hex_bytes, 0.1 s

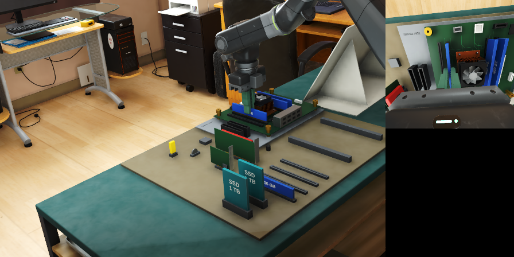R 108 610 1381, 0 100 0, 74 0 68, 5. Base. Camera 670, -4 43 90, 100 10 0

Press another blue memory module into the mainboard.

8067F6828800800800FF0800800800
